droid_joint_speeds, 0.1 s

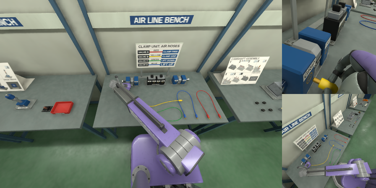R joints -36 75 207 -45 -82 145, 694 279 37, 47 0 -89, 0 -100 0, 0, tips 18 36 106, 19 58 103, 7 32 72, -8 28 67, -16 30 58. Torso joints 707. Base. Camera 28 169 855, 57 -3 -82, -5 -100 0

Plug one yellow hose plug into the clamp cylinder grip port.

[0.05, 0.07, 0.040, 0.19, -0.16, -0.29, 1.00, 0.000, 0.000, 0.000, 0.000, 0.000, 0.000, 0.000, 0.000, 0.000, 0.000, 0.000, 0.000, 0.000, 0.000, 0.000, 0.000, 0.000, 0.000, 0.00]
